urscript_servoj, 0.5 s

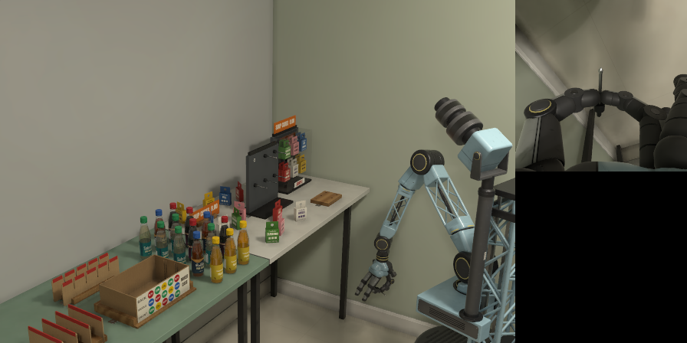R joints 17 41 16 126 -36 18 -47, 566 -24 365, 0 0 -100, 23 97 0, 0, tips 0 -14 158, 30 115 165, 0 8 160, -30 115 165. Torso joints 79. Base. Camera -1148 2176 1901, 73 -60 -31, -63 -77 0
servoj([0.2926, 0.7078, 0.2810, 2.2032, -0.6263, 0.3079, -0.8153])
rq_move(255)
set_thumb([0.000, -0.014, 0.158])
set_index([0.030, 0.115, 0.165])
set_middle([0.000, 0.008, 0.160])
set_ring([-0.030, 0.115, 0.165])
set_torso([0.079])
set_base([0.000, 0.000, 0.0000])

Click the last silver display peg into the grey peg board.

servoj([0.2900, 0.7101, 0.2781, 2.2024, -0.6248, 0.3060, -0.8161])
rq_move(254)
set_thumb([0.000, -0.011, 0.156])
set_middle([0.000, 0.004, 0.158])
set_ring([-0.030, 0.114, 0.165])
set_torso([0.124])
set_base([0.000, 0.000, -0.0002])
